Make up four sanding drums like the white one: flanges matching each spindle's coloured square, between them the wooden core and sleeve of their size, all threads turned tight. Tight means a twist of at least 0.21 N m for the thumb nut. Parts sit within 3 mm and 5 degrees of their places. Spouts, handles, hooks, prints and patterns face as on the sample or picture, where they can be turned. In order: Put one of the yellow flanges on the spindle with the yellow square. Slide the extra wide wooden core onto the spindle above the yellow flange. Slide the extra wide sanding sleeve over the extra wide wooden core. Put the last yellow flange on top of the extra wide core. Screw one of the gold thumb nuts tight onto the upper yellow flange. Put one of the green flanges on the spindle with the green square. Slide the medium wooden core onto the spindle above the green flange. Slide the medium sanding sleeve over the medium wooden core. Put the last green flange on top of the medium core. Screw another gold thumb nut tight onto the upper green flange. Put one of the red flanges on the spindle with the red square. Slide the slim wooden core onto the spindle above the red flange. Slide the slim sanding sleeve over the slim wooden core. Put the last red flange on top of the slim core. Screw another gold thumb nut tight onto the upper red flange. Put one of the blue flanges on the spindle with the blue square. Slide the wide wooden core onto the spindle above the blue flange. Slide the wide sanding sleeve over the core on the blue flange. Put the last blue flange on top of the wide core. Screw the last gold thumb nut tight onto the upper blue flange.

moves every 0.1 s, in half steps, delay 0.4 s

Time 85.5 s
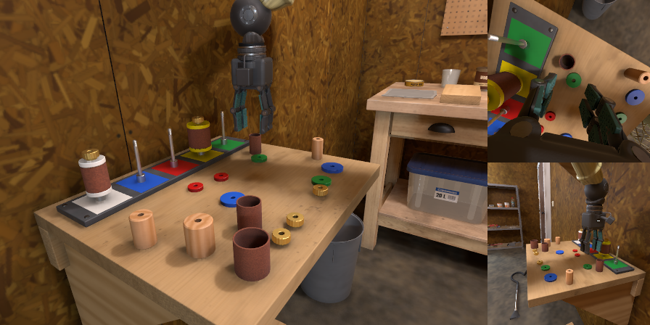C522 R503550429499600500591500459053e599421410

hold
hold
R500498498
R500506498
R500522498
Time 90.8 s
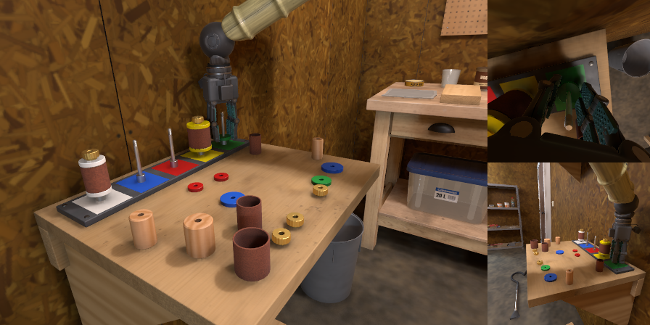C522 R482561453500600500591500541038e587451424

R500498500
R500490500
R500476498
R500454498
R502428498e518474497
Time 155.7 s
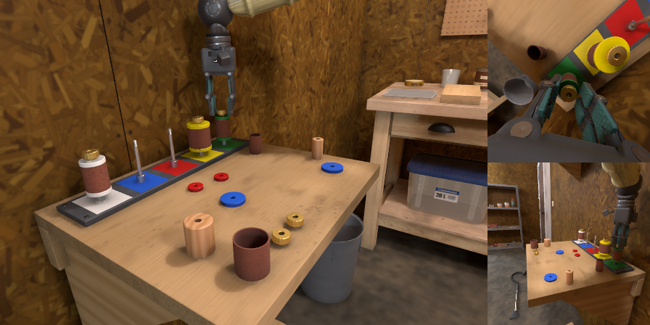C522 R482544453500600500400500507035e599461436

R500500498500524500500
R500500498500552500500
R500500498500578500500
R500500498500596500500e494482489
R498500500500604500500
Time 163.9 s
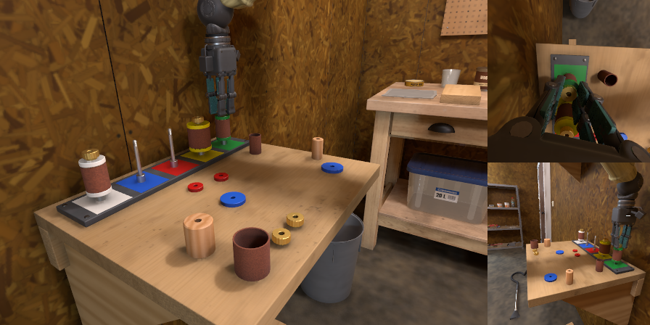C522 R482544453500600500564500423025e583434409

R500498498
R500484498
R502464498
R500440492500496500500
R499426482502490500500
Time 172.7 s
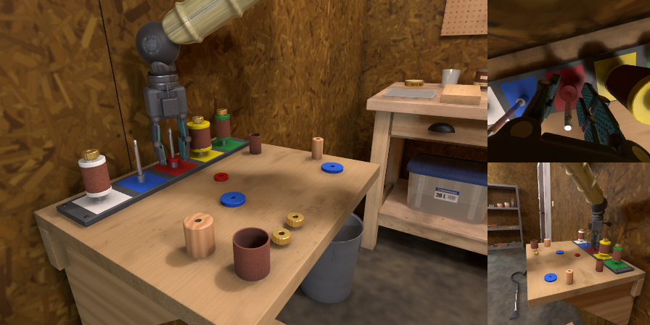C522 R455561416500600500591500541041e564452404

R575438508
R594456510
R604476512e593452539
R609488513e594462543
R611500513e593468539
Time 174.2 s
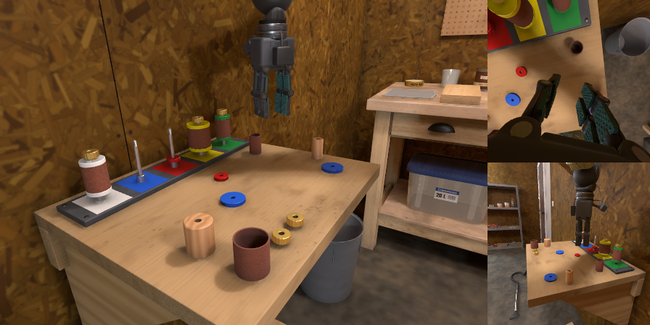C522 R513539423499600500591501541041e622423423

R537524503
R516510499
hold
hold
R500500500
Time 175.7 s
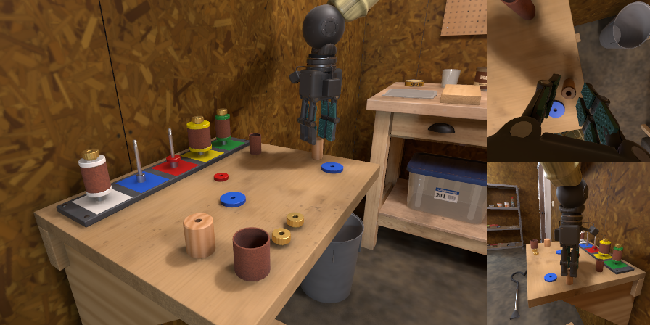C522 R540558427500600500591500541041e636425429

hold
R500498498500500500475
hold
hold
hold
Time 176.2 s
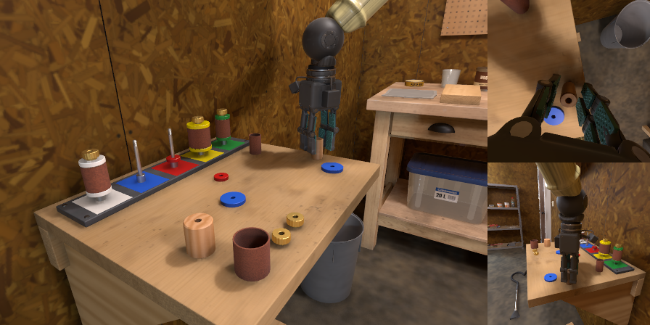C522 R540562427500600500591500541041e633427430

R500500500
hold
R502500500500500500490
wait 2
R500498498
hold
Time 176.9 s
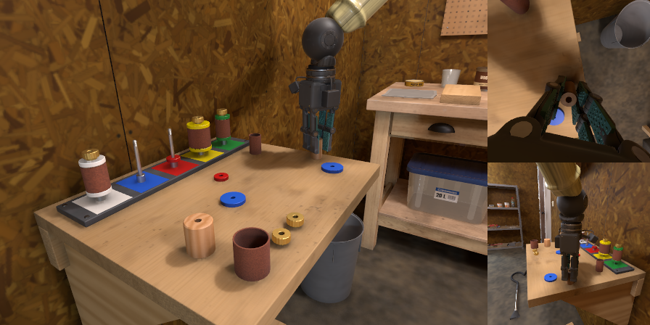C522 R540562427500600500591500541023e633427430

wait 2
R498486498
R491470498
R471452496e498492492
R447444492e482494489
R427446490e458494486
R412450489e441494481
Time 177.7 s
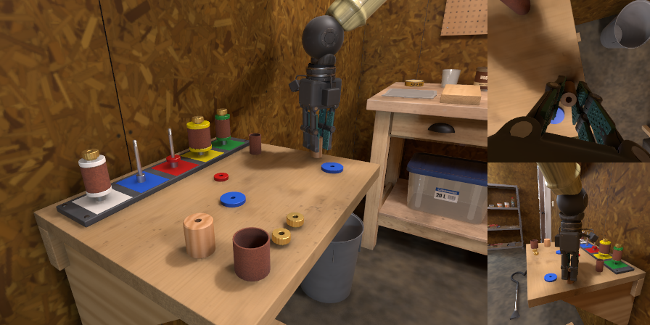C522 R540560427500600500591500541023e634427430

R406458486e433498479
R403462484e428502477
R402468487e426506476
R400470487e424510474
R399474485e423514472
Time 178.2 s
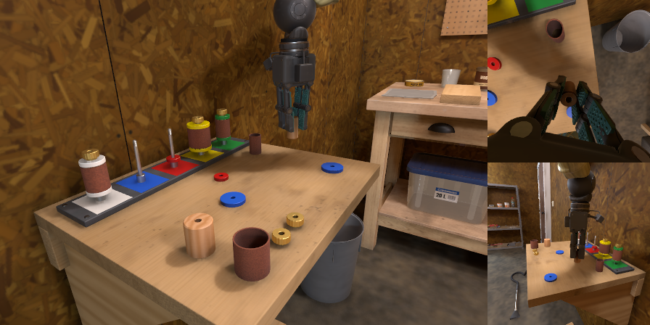C522 R522547425501600500591499541023e626425426

R399476485e421514469
R399478485e420518467
R397480485e418524465
R398484487e417528463
R400486487e417532461
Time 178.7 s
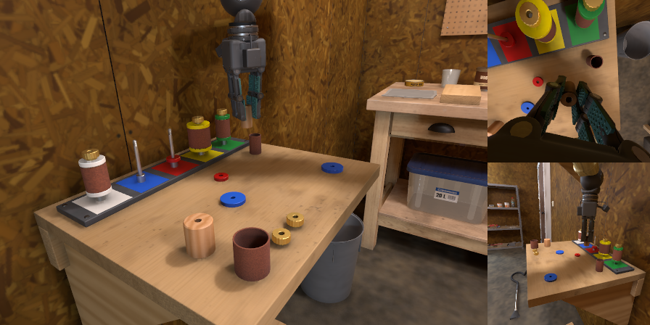C522 R496539421501600500591499541023e606427419

R404488486e421536462
R414492488e430538465
R435494490
R458498494
R481498498
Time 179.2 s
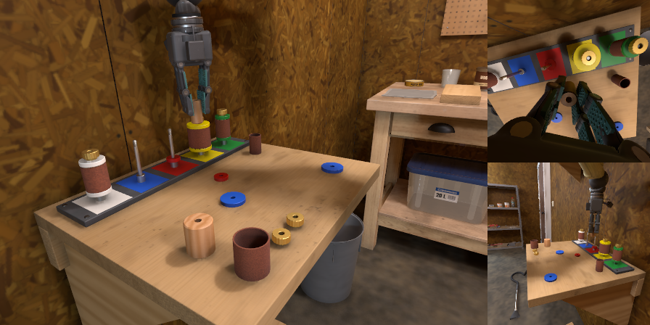C522 R468535417501600500591499541023e583434409

hold
hold
hold
R502508500
R502516500
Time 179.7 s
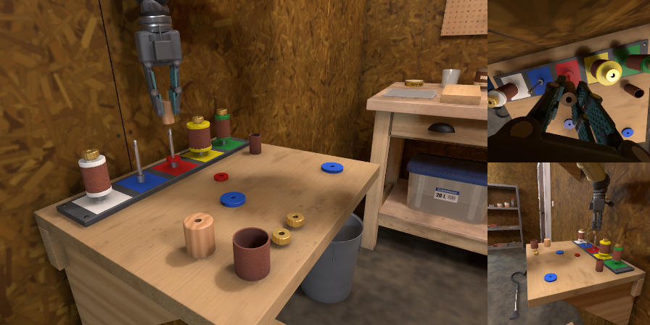C522 R455534416500600500591500541023e570441402

R502522500
R500524500
R500534500
R500550500
R500560500e489526508
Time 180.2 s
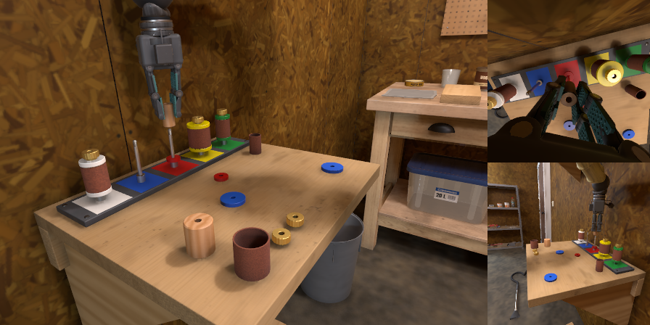C522 R456536416500600500591500541023e570441402

R500562500e487530509
R502546500
R502528500
R502512500
hold
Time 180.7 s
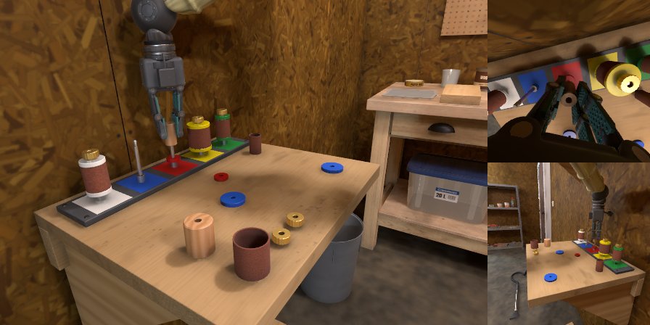C522 R455548416500600500591500541023e568445403

R502500500
hold
R502498500500500500513
hold
hold
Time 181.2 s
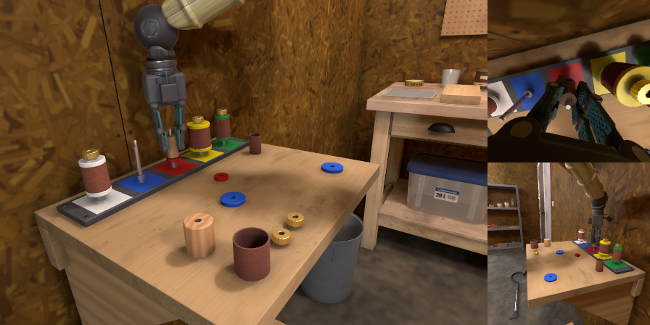C522 R455554416500600500591500541023e566449404

R500498498
R500496498
R500484498
R502468500
R506446501
R515430505
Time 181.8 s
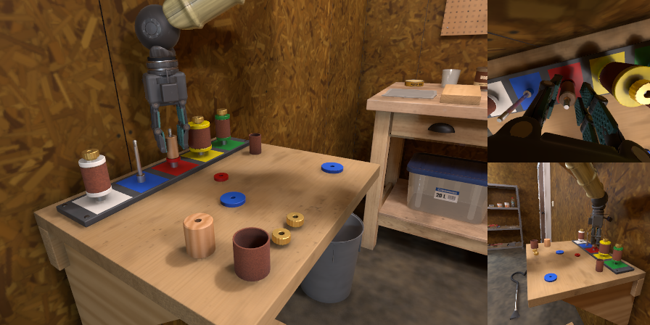C522 R456554416500600500591500541036e567449404

R538432517e546460517
R565448532e566458534
R584470545e578462546
R591488547500500498509e581470547
R593506547e578480546
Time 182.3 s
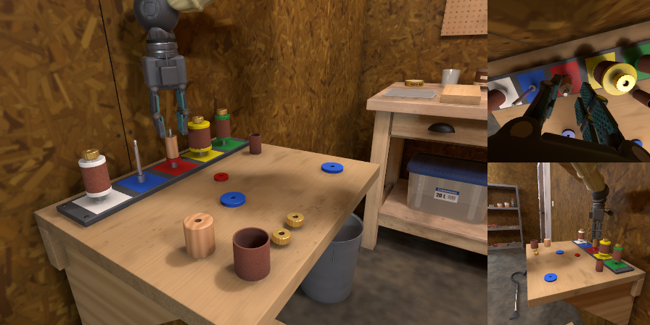C522 R457544417500600500591500541036e570443404

R593518547e578486546
R591530547e574494545
R584538545e565502540
R575548540e556508536
R563550532e543514532
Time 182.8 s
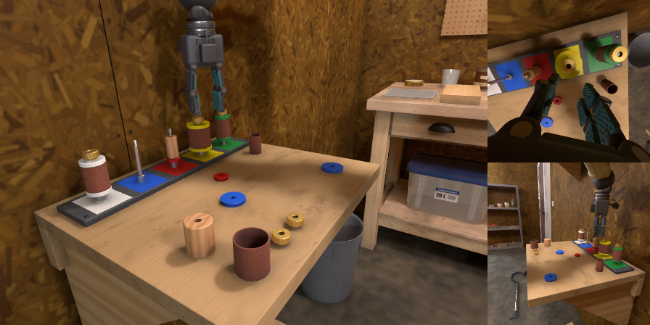C522 R478537428500600500591500541045e590434415

R545542522
R527528513
R513514504
hold
hold
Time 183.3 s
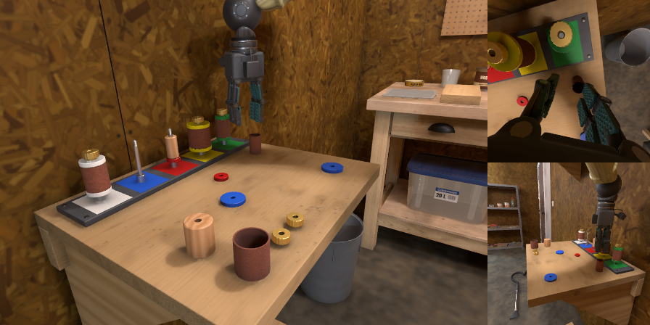C522 R499548439500600500591500541045e607435426

hold
R500510500
R500522500
R500534498
R500540498
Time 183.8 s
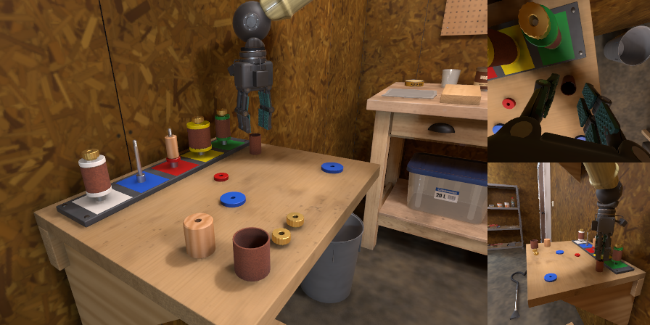C522 R503552441500600500591500541045e609436428

R500536498
R500524498
R500512498e499510506
hold
hold
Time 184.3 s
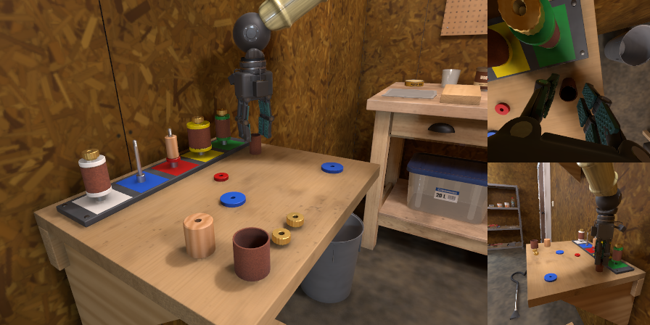C522 R503559441501600500591500541045e606439428

R500498500500500500479
hold
hold
hold
hold
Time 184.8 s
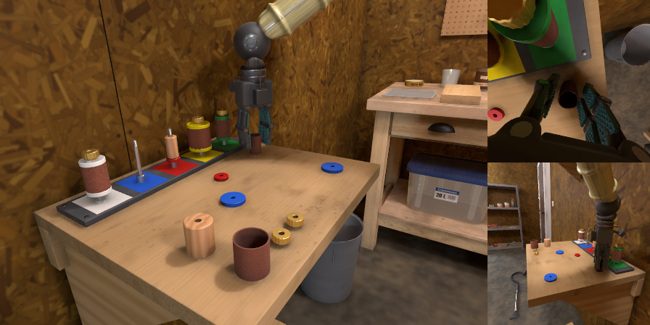C522 R503562441500600500591500541045e605440429

hold
R502484498500500502493
R499468496500500502504
R490446492500500500500
R477434486
R457428476e481478475
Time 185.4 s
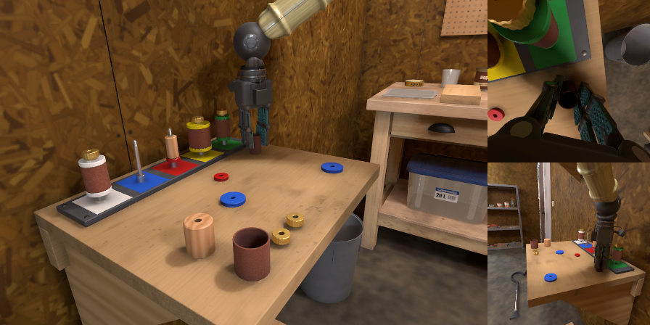C522 R503562441500600500591500541029e605441429

R441432467e466484470
R427440461e450490465
R423450458e444494462
R418458457e437500459
R418464457e435506458
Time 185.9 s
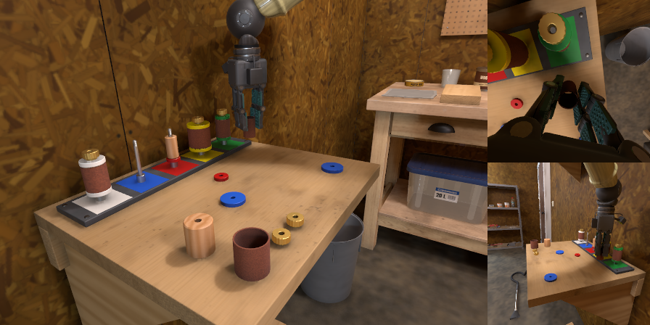C522 R498549438500600500591500541029e605435425

R415472453e432512456
R414480454e430516455
R416488455e430522457
R427496461
R448502474
